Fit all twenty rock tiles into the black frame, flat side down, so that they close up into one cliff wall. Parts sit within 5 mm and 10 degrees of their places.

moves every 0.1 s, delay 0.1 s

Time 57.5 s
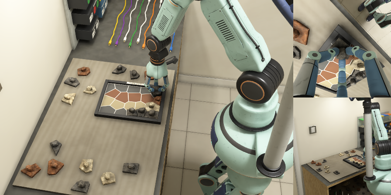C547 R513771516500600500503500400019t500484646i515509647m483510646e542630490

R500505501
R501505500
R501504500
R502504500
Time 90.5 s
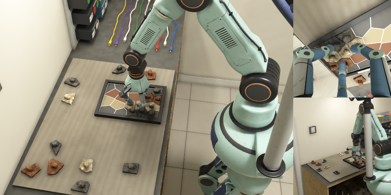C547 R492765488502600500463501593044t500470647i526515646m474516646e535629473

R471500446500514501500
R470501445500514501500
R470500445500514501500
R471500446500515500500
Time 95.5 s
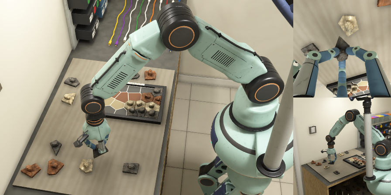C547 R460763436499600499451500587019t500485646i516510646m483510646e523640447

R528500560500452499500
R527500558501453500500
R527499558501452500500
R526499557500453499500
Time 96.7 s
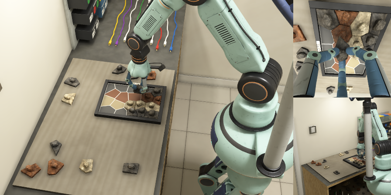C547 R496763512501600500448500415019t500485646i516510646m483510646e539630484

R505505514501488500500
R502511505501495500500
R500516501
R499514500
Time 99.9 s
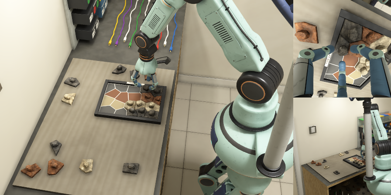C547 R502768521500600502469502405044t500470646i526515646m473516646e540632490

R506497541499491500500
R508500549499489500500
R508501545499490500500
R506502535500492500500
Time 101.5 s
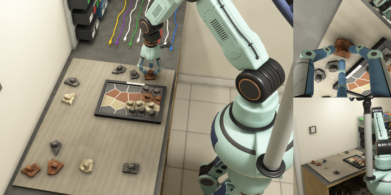C547 R507774547500600500489500401036t500474646i523513646m478513647e541641506

R500506500t500504500i497498500m505498500
Rt500504500i496498500m505497500
Rt500504500i496498500m505497500
Rt500504500i496498500m505497500
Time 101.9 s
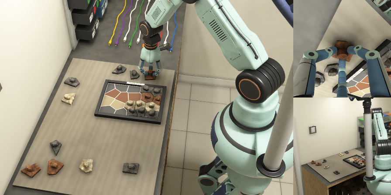C547 R506776547500600501489501401026t500479646i519511646m483510647e540643507

Rt500502500i496498500m501499499
Rt500502499i498499499m503498498
R500501500t500507497i492495496m510494495
Rt500511495i487492493m516491492
Rt500509496i490494494m513492493
Ri490494495m512493494
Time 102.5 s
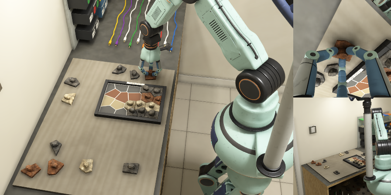C547 R507776547500600501489501401020t500481646i516509646m485509646e540643507

Rm511493494
R500499500
R500496500i489495495
R500490500
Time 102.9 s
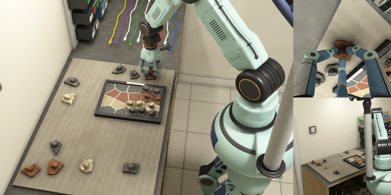C547 R507776547500600501489501401020t500481646i516509646m486509646e540643507

R500479500
R500471499500501500500
R499473496500505500500t500509496i488494494m512492493
R496481492500510500500t500511495i486493493m514491492
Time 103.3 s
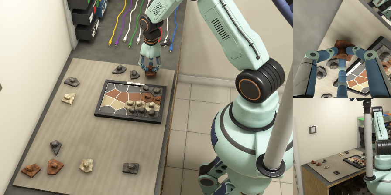C547 R506768547500600501489501401020t500481646i516509646m486509646e543638504

R492490484500521500500t500512495i484493492m516490491
R488497476500532500500
R486500469500540500500i485493492
R484500466500545500500
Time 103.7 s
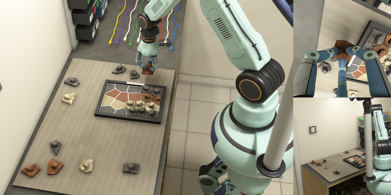C547 R503763540500600501460501409019t500481646i516509646m486509646e543634499

R484499466499545500500
R483500466499546500500
R484500465500547500500
R484500467500545500500
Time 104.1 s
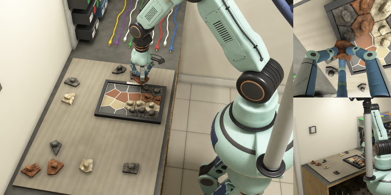C547 R496763526500600501411500454019t500482646i516509646m486509646e539633491

R487499472500537500500
R490500479500529500500
R494503487500518501500
R498507494499509501500
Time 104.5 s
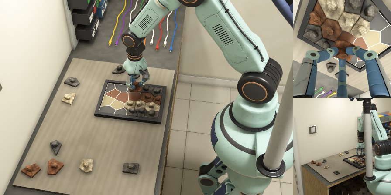C547 R490763513501600501400500508019t500482646i516509646m486509646e536632485

R500512498
R499515500
R499512500
R500507500
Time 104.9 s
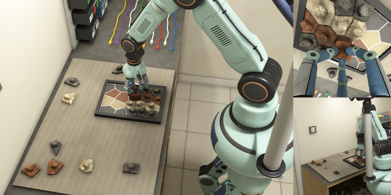C547 R489768512500600500401500516019t500482646i516509646m486509646e534635485

R501503500
hold
hold
hold
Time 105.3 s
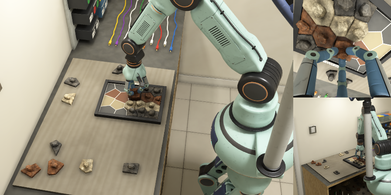C547 R489770512500600500401500516019t500482646i516509646m486509646e533636486

R499501500
R499502499500501500500
R499504499
R500505500500501500500
R500505500
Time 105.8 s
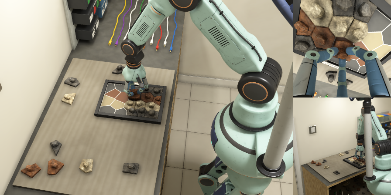C547 R489771511500600500401500517019t500482646i516509646m486509646e532637486

R500504500
R501504499
R503504499
R504503498
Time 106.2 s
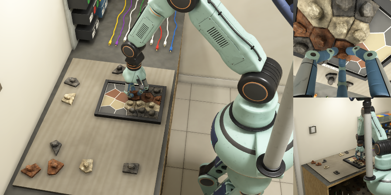C547 R489773511500600500402500518019t500482646i516509646m486509646e531638487

R503502499
R500501499
R500501500
hold
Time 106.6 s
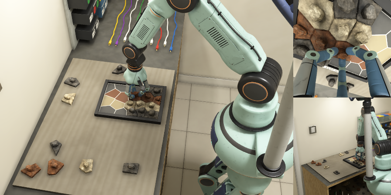C547 R490774511500600500402500518019t500482646i516509646m486509646e531638487

Rt500512494i484493492m515489491
hold
Rt500509496i488495494m511492494
R500501500t500503499i496498498m504497498
Rt500499500i501500500m499501500
Rt500497500i503501500m497502500
Rt500495500i504502500m496503500
R500497500t500488500i510506500m488507500
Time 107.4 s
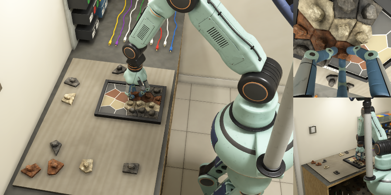C547 R490774511500600500402500518024t500479646i518510646m484510646e531638487

R500492500t500491500m487507500
R500483501i506504500m491505500
R500477503t500499500m497501500
R499481511m501499500
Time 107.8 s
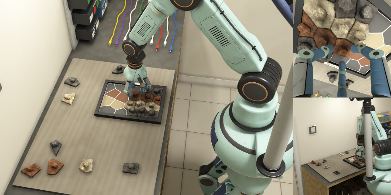C547 R490769511500600500402500518045t500470646i526515646m473516646e533636486

R498489522500501499500
R496496537500502499500
R495500549500503500500
R495500556500503501500
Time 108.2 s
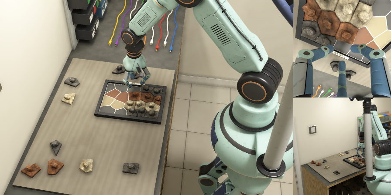C547 R489765523500600500402500520044t500470646i526515646m474515646e535635489

R495500554501502501500
R496502542501502500500
R497504529
R499508514
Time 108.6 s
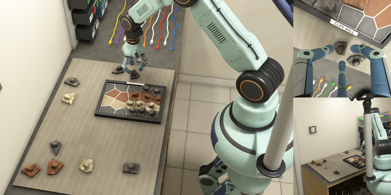C547 R488766544500600500403500523044t500470646i526515646m474515646e535642500

R500511505
R500510501
R499506500
hold
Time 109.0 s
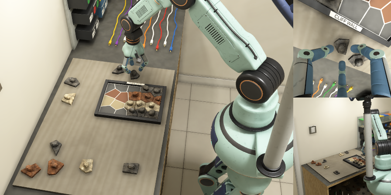C547 R488769546500600501403500523044t500470646i526515646m474515646e534646503

hold
hold
R501504500500501500500t500504500i497498500m504498500
R501509500
R501514500t500504500
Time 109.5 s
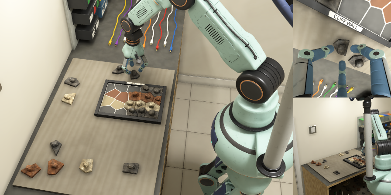C547 R488771546500600501403500524041t500472646i525515646m475514646e533647503

R500515500t500504500i497498500m504498500
R500511500500500501500t500504500i497498500m503498500
R500506500t500504500m503498500
R500502500t500504500i497498500m504498500
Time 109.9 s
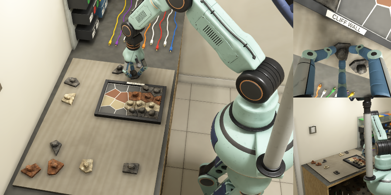C547 R488776546499600501403499524032t500477646i522513646m480512646e532650505

Rt500504500i497498500m503498500
R500501500t500499500m504498500
Ri497498501m499500500
Ri497498501m499500500
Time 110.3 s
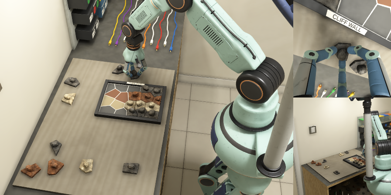C547 R488776546499600501403499524027t500477647i519511646m482511647e532650505

Ri496498500
Ri496498500
Ri495497500
hold
Ri498499500
Rt500505499i494497497m506497498
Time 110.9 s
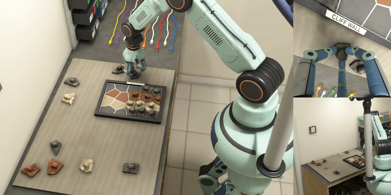C547 R488776546499600501403499524026t500477646i515508647m480511647e532650505

Rt500510496i489494493m512493494
Rt500513494i484491490m517490491
Rt500510495
Rt500509496i486492492m515492493
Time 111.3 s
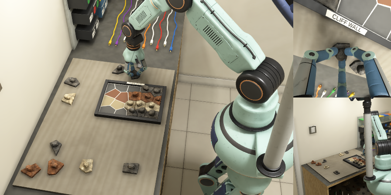C547 R488777546499600501403499524019t500481645i513507645m483509645e532650505

R500499500
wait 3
R500495500
R500488500
R500477499
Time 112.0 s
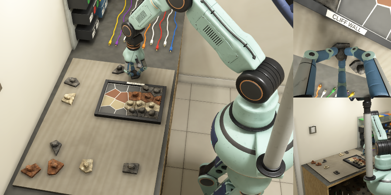C547 R488776546499600501403499524019t500481645i513507645m483509645e532650505

R500470498499499500500
R498474491500494500500
R496484480500487499500
R492492463500477499500
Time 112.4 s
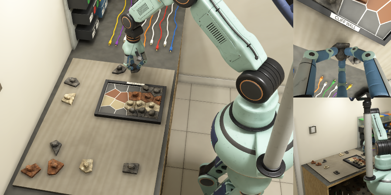C547 R488765545499600501402499520019t500481645i513507645m483509645e535643501

R488498449500468500500
R486500440500462500500
R486500436499459500500
R487500437499459500500
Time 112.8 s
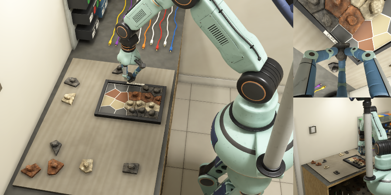C547 R483763524499600501403500476019t500481645i513507645m483509645e533638490

R487500439499461500500
R488500444499464500500
R489500453499469500500
R493502469500480500500
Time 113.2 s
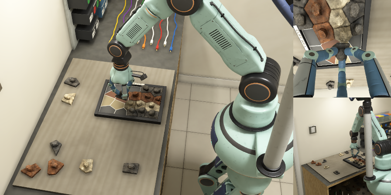C547 R477763498499600500433500426019t500481645i513507645m483509645e530635477

R497505484500490500500
R499511494499496500500
R499515499
R499513501
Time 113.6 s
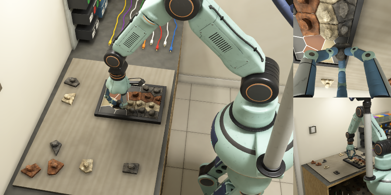C547 R475766489500600500450500414019t500481645i513507645m483509645e528636473

R500509500
hold
R501501500
hold
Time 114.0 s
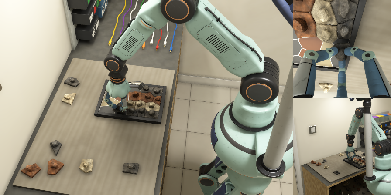C547 R475770489500600500450499414019t500481645i513507645m483509645e526638474

hold
hold
R500502501501500501500
R500504501501500502500
R500505501
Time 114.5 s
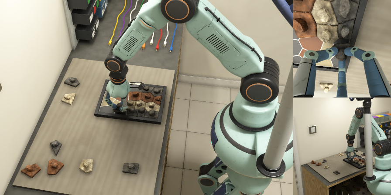C547 R475771489499600500450500414019t500481645i513507645m483509645e526638474

R500505501
R500506500
R500505499
R502504499
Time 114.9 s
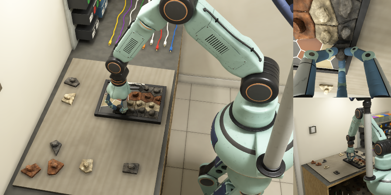C547 R475773489498600500450499414019t500481645i513507645m483509645e525639474

R504503498i486493492m515494492
R504502498
R502502499
hold
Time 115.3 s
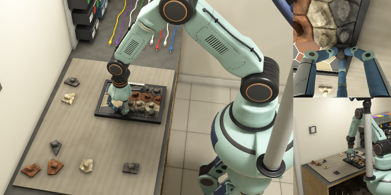C547 R476774488498600500450499414019t500481645i513507645m483510645e524640474

hold
R500501500t500508497i487494494m512494494
Rt500503499i495498498m505497498
Rt500499500i501500500m499500500
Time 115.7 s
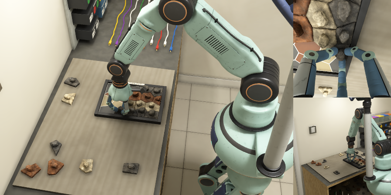C547 R476775488498600500450499414020t500480645i513507645m483510646e524640474

Rt500497500i503501500m498501500
R500497500t500495500i504502500m496502500
R500492499t500490500i512508500m492505500
R500482499t500492501i512508501
R500476497t500495501i509506501m495503501
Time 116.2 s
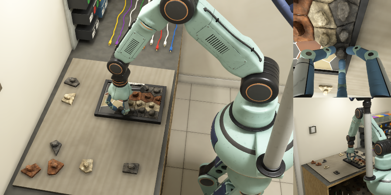C547 R476772488498600500450499414034t500473645i520511645m478513646e525639474

R503481487500498500500
R505490474500496499500
R508496460500493499500
R511499448500491499500
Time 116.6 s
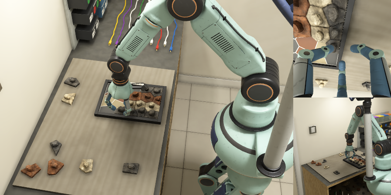C547 R477765480498600501453500412044t500470646i526515646m474515647e529633470

R512500441500491500500
R512500439500490500500
R512500439499490499500
R513500439499490499500
